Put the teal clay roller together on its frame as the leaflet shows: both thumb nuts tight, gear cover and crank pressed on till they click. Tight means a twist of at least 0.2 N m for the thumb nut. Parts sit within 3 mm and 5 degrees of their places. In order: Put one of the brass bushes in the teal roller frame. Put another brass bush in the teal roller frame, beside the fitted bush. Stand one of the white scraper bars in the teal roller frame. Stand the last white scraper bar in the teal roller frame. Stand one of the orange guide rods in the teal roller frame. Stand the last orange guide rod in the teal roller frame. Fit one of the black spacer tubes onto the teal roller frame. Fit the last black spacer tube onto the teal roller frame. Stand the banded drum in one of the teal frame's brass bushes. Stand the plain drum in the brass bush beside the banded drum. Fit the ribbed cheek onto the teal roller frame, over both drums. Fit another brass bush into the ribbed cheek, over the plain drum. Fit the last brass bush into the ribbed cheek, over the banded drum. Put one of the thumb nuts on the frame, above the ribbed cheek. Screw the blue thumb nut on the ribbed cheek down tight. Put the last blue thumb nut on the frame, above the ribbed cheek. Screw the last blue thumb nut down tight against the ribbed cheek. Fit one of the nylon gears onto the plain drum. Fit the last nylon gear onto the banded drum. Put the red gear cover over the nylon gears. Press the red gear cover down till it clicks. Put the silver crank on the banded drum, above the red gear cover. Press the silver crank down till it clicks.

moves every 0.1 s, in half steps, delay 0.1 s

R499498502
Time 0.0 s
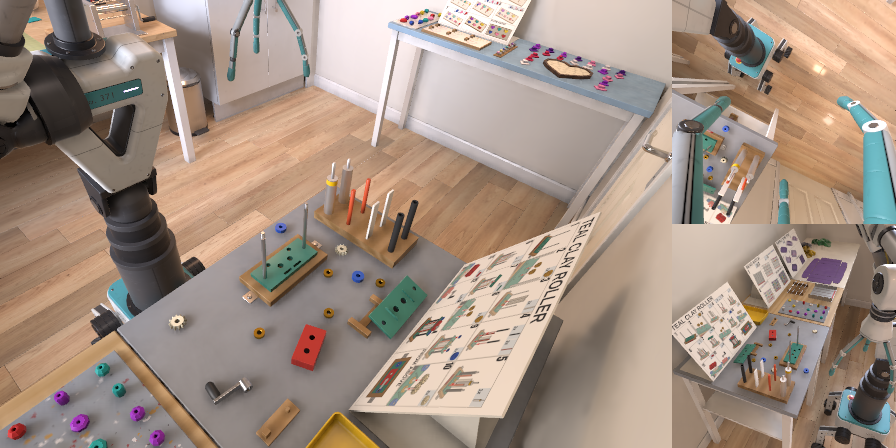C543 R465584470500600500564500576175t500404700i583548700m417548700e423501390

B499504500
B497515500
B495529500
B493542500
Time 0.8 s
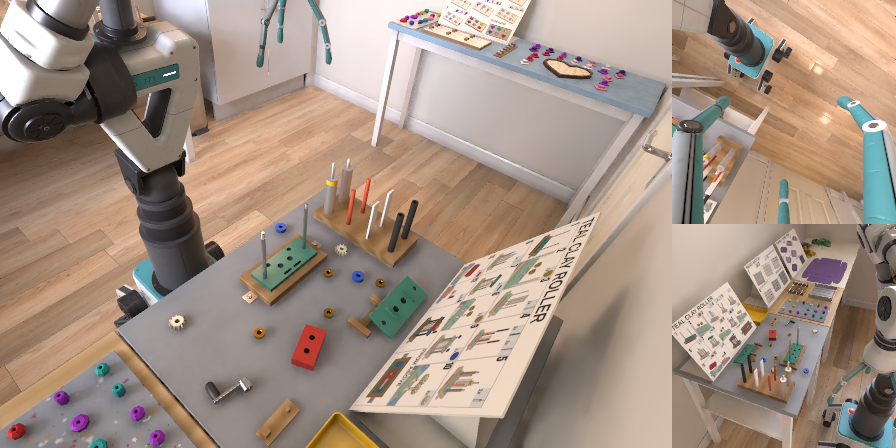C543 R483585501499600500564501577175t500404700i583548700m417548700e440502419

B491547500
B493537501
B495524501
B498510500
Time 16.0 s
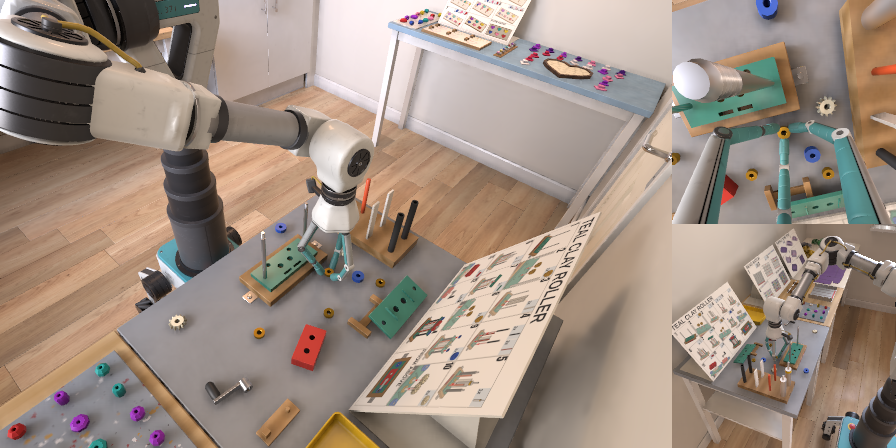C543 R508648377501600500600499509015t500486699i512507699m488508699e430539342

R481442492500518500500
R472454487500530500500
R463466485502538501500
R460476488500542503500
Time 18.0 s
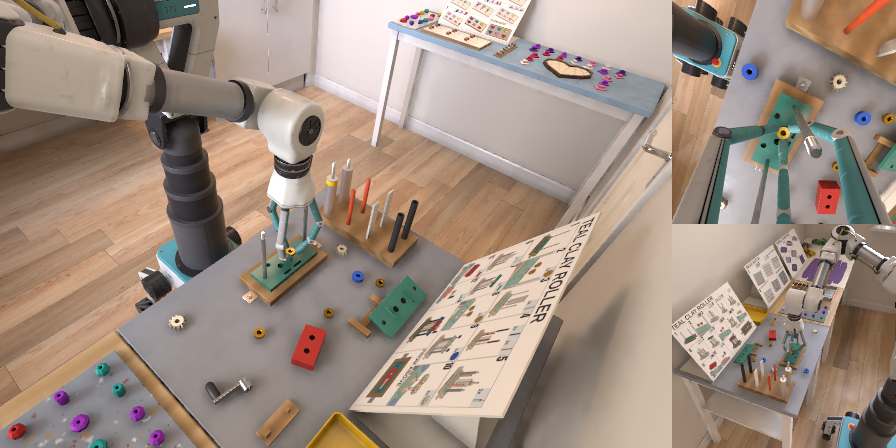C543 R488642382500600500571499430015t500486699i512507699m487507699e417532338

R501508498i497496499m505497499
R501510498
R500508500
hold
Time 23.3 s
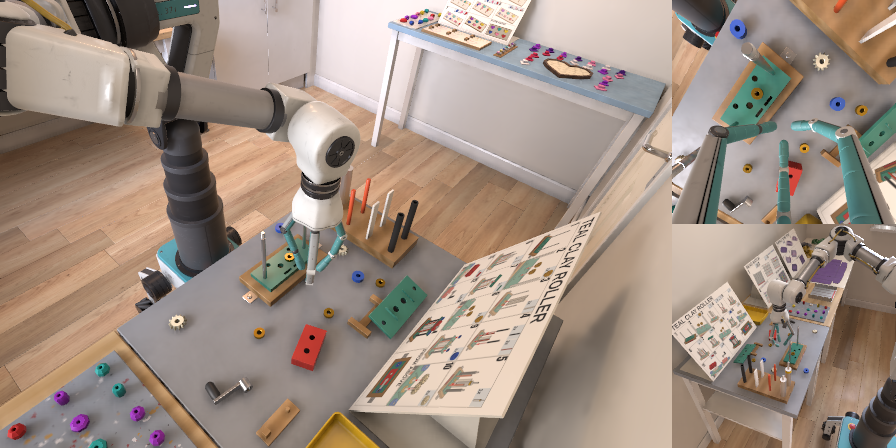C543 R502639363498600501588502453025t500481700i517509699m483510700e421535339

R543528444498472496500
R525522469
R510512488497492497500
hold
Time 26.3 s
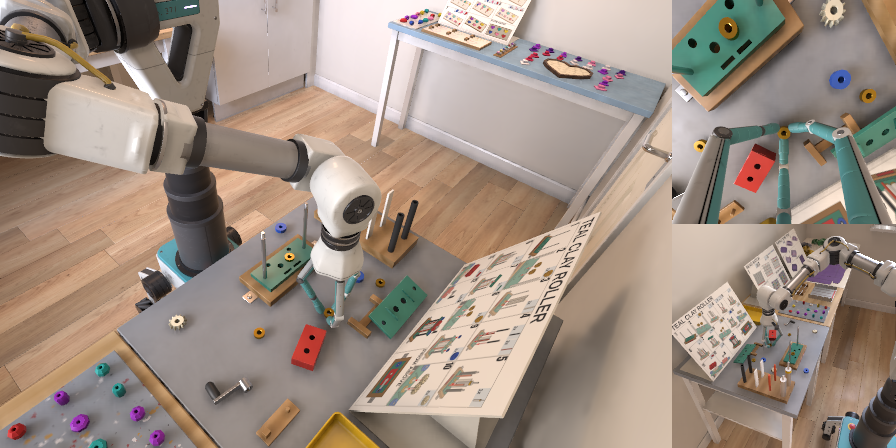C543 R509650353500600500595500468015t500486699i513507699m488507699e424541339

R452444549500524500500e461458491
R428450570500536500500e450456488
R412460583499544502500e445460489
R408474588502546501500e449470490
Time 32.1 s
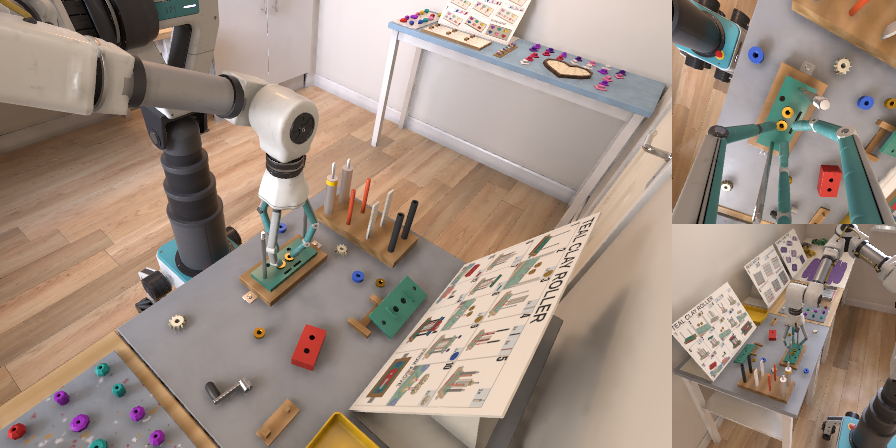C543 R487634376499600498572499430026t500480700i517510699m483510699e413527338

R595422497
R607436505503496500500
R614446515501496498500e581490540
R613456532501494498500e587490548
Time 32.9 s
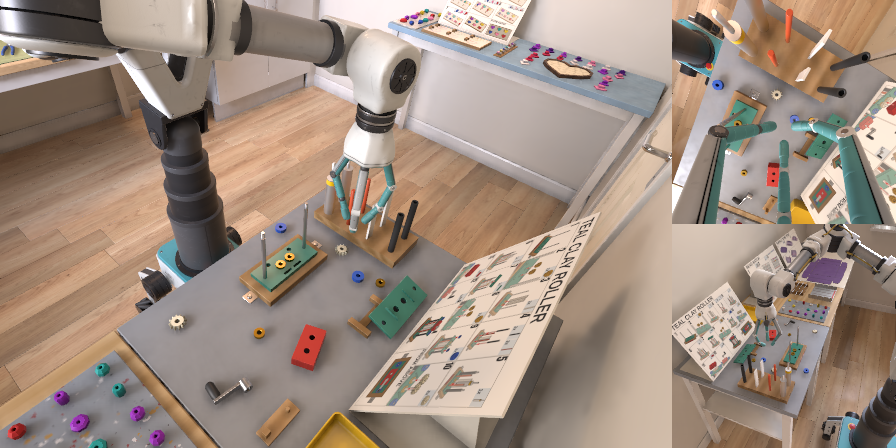C543 R522617386499600499576500435026t500480700i517510699m483510699e440523353

R560492600500496497500e570502560
R544502582501496498500e553508546
R527510555e536512529
R512510530
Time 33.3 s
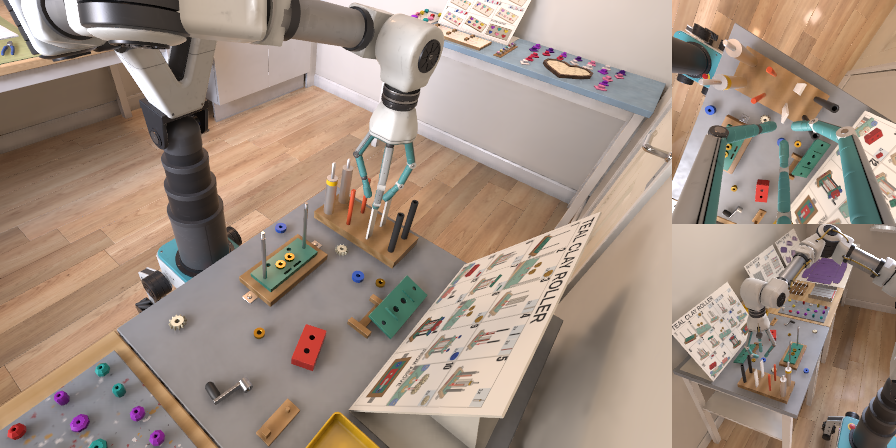C543 R531618401499600500577500436026t500480700i517510699m483510699e450524362

R504504514
hold
hold
hold
R499516502t500501500
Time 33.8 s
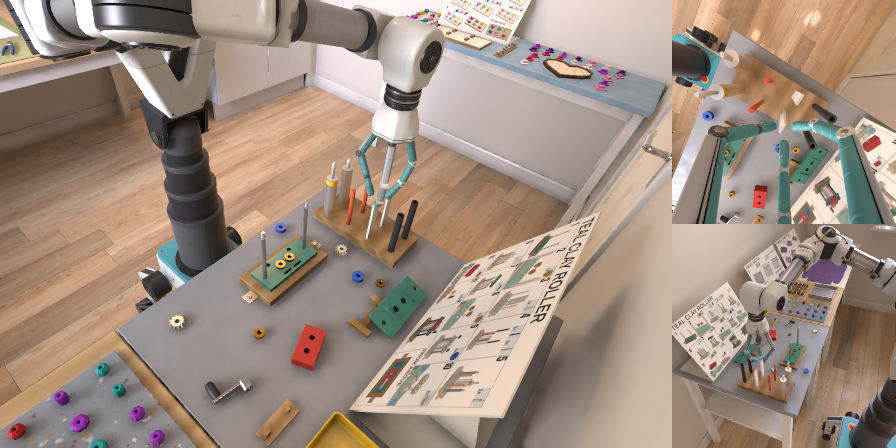C543 R532618402500600500577500437026t500480700i517510699m483510699e451524363

R499530502498498499500t500505499i495497499m505497499
R499536502t500503500i499499500m501499500
R497530503t500503499i498499499m502499499
R497518503t500504499i496498499m504498499
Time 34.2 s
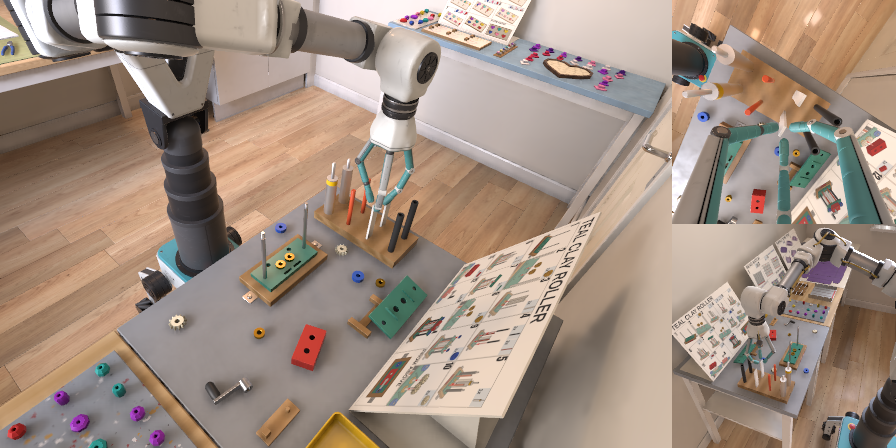C543 R531623402500600499578499437020t500484699i514508699m486508699e452527362

Rt500499500i500500501m500500501
Rt500498501
hold
R500498503
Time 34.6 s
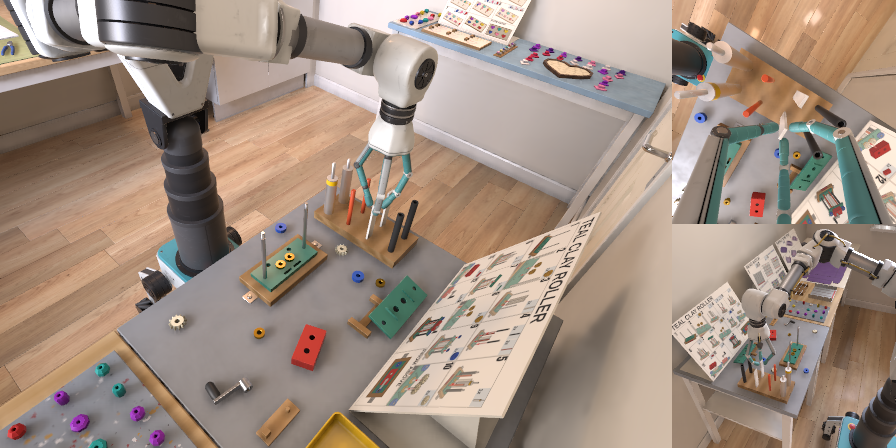C543 R531624402500600499578499437020t500484700i514508700m486508700e452527362

hold
Rt500505500i496497500m505497500
hold
Rt500505500i495497500m505497500
Rt500505500i495498500m505497500
Rt500505500i495498500m505497500
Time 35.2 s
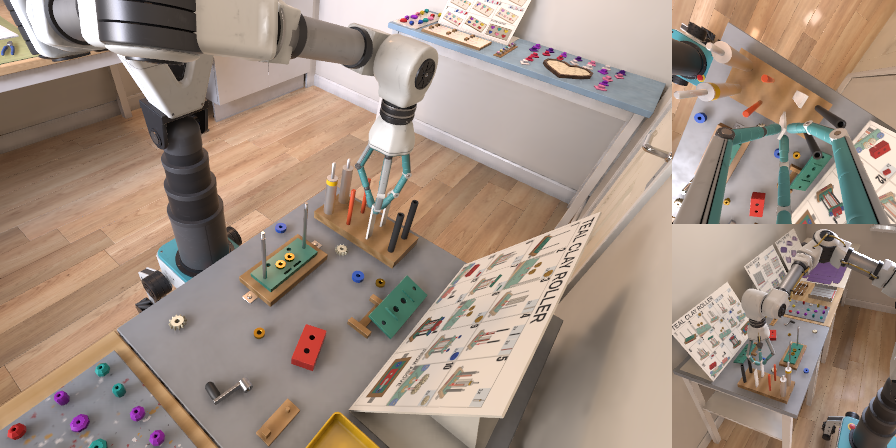C543 R531624402500600499578499437007t500490700i508505700m492505700e452527362

Rt500500499i495497500m501499500
Rt500499499i495496499
Rt500506498i496497498m505496498
Rt500511497i495496497m509494496
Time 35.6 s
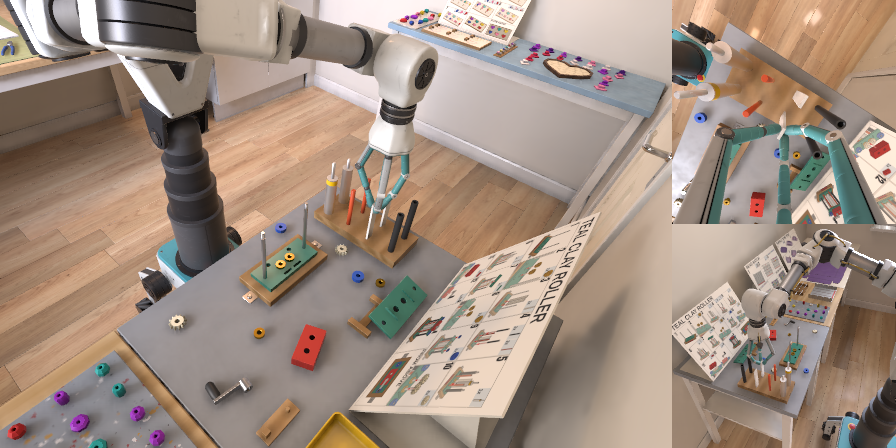C543 R531624402500600499578499437004t500489700i505504700m493504700e452527362

hold
R500490503t500507498i495495497
R500476503i495494497m506493497
R500458503
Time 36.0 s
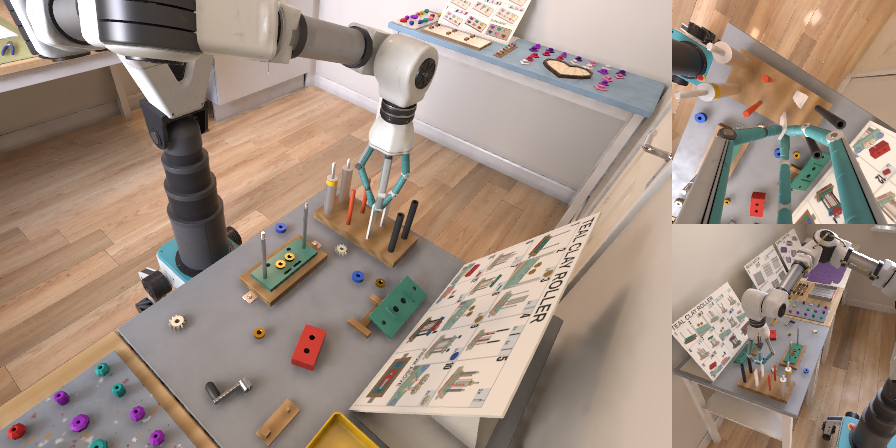C543 R531622402500600499578499437002t500491700i505504699m494504700e452527362

R499442502e490474502
R487442494e479470494
R467456481e464472478
R441472462e443476459
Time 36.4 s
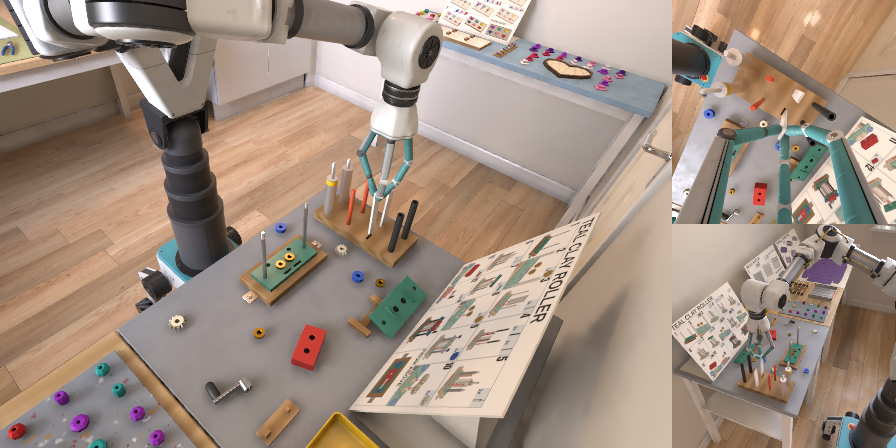C543 R529614401501600499578499437002t500490700i505504699m494504700e448522361

R416484445
R401490435i496495498m506493497
R393494431502502501500
R392498430e392498436
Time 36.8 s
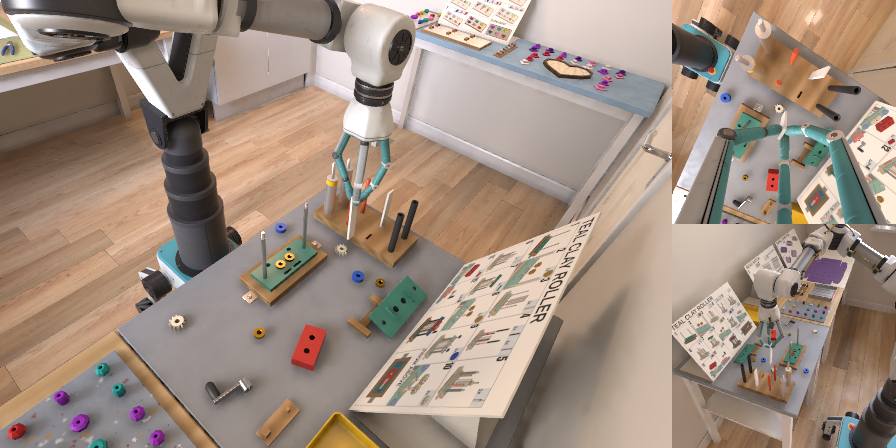C543 R514613390501600499578499437002t500490700i505504699m494504700e433519350

R392502430e390496444
R395506433e391502450
R400508436
R418516449i497494498m505492497
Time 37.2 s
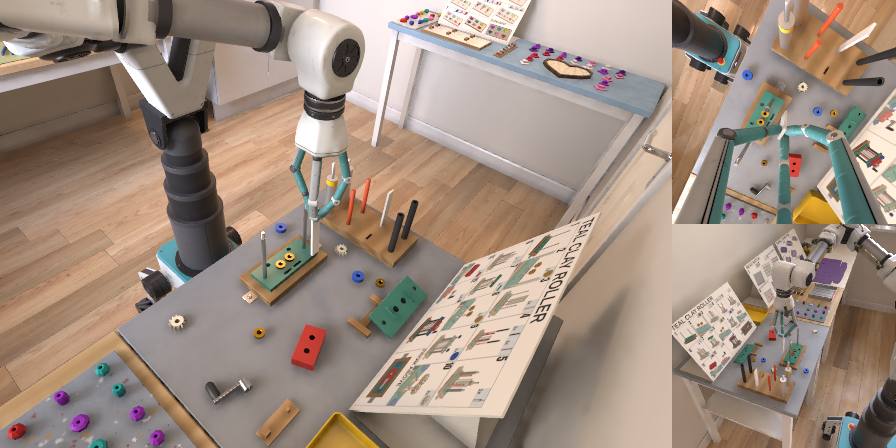C543 R493614376501600500577499437002t500490700i505504699m494504700e413519341

R445520466
R471520484
hold
R497504503499500502500
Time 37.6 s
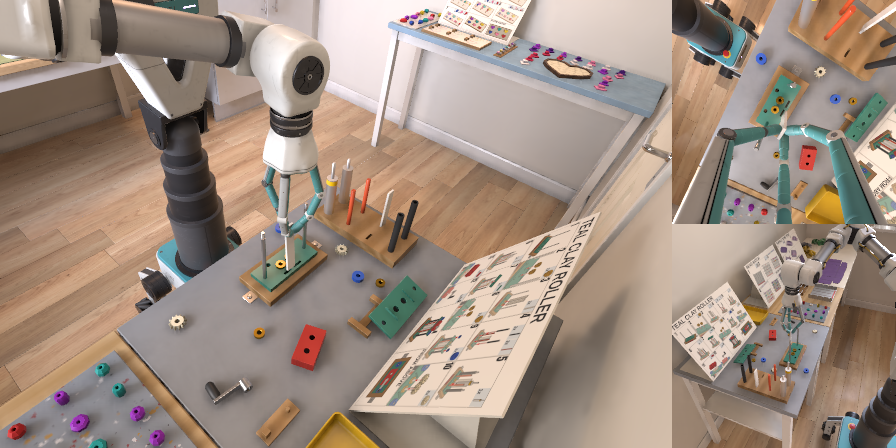C543 R488617373501600500577500437002t500490700i505504699m494504700e406522338

hold
hold
hold
R502500501500500503500
R502502501502500504500
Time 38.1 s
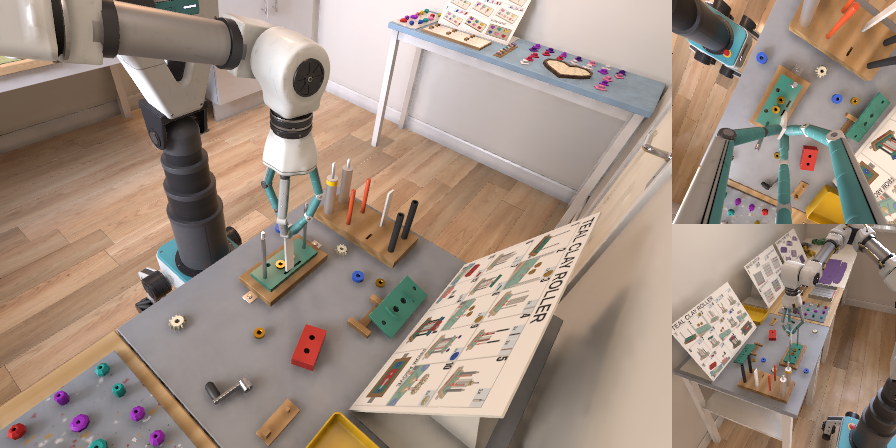C543 R488617373500600500577500436002t500490700i505504699m494504700e407522338

R503504503503498505500
R504504501503498505500
hold
R500500503500500503500
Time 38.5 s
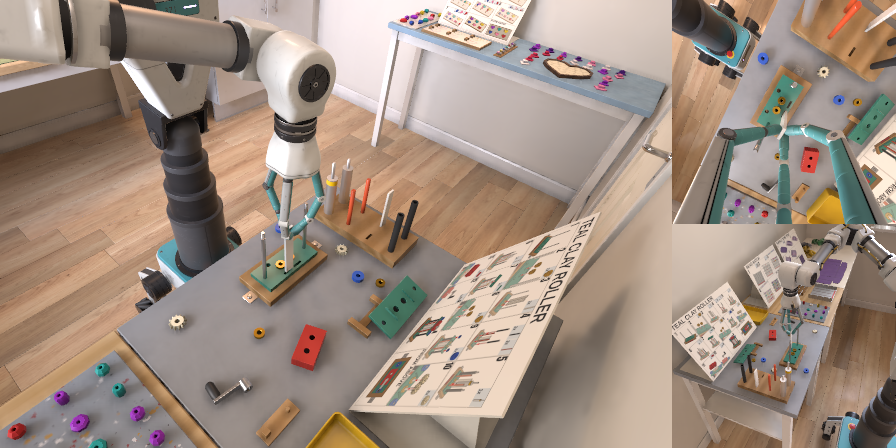C543 R489618373497600502578504437002t500490700i505504699m494504700e409523338

hold
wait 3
R499498502
R499500502
R499502502
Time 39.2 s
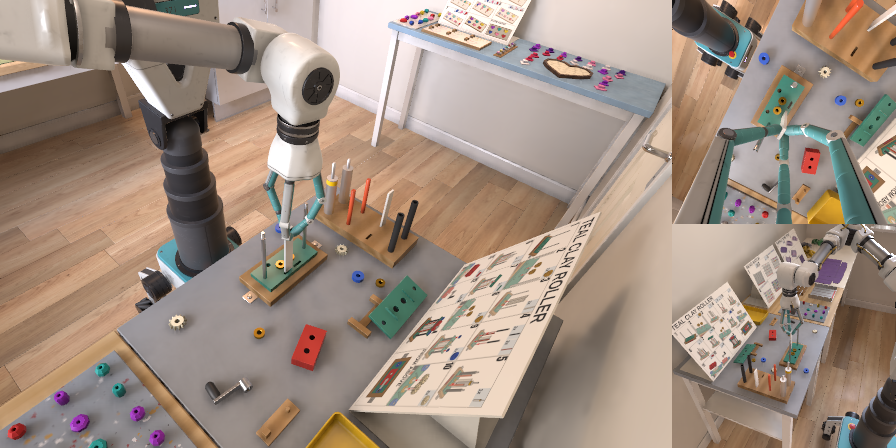C543 R488619373496600502578504437002t500490700i505504699m494504700e409523338

R500504503
R500504503
R500504503
R500504503
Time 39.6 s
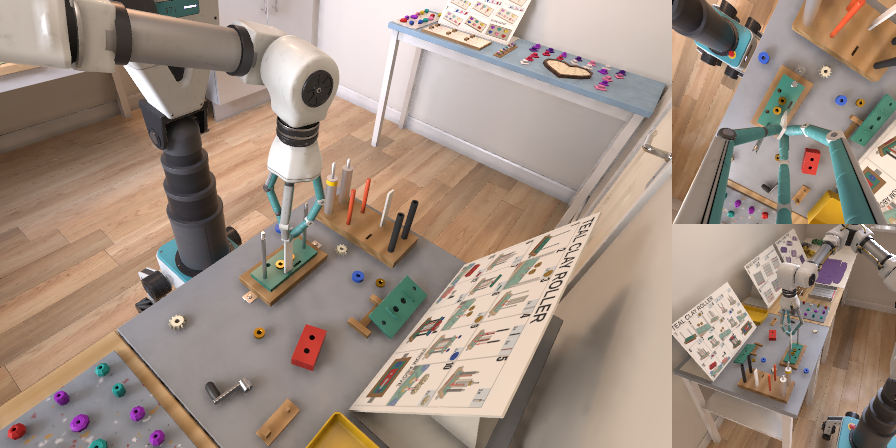C543 R488619373496600502578504437002t500490700i505504699m494504700e409523338

R500504503
hold
hold
hold
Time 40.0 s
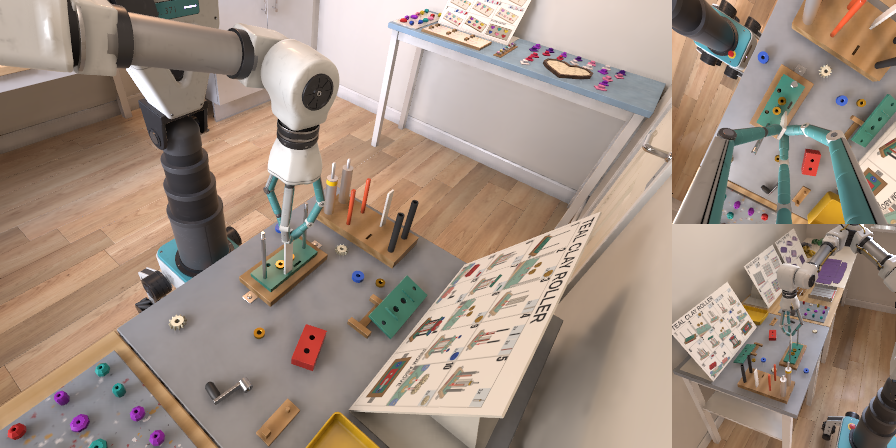C543 R488620373496600502578504437002t500490700i505504699m494504700e409524338

R497502503
R497508503498500499500
hold
R500504503t500508497i498494498m505493497
hold
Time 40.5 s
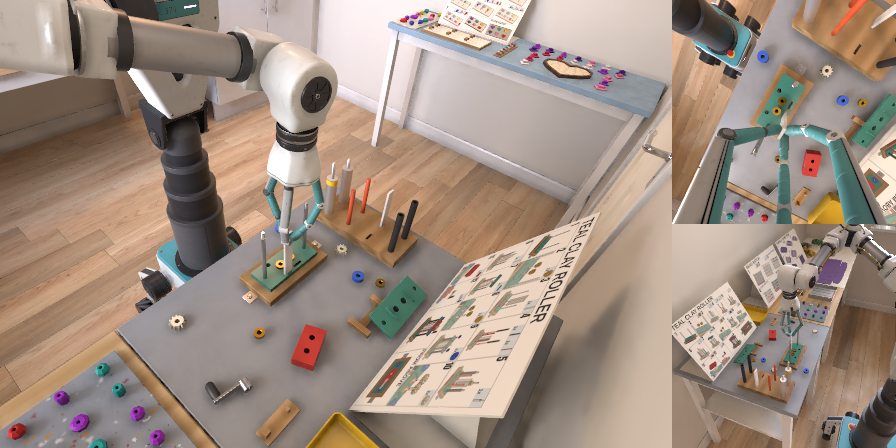C543 R488622372497600501578503437002t500490700i505504699m494504699e409524338

hold
Rt500508498i494496497m508495497
hold
Rt500504499i497498499m504497499
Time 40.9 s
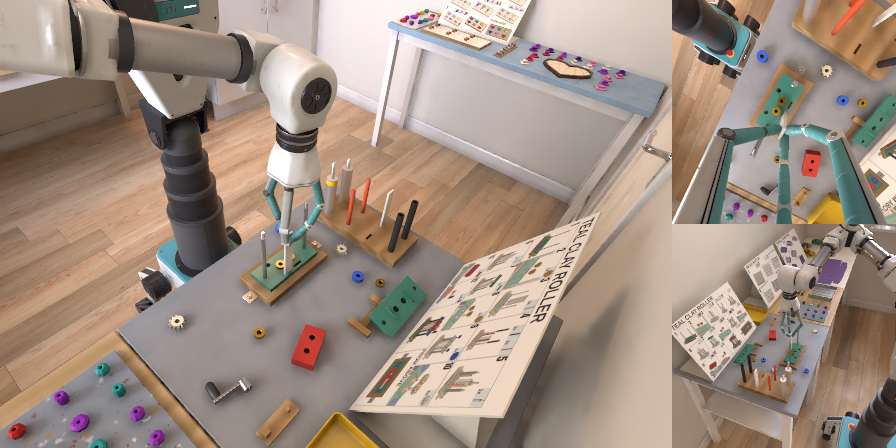C543 R488622373497600501578503437002t500490700i505504699m495504699e409524338

Rt500499500i500499500m500499500
Ri501500500m499500500
Rt500498500i502500500m498500500
Rt500498500i503501500m498500500
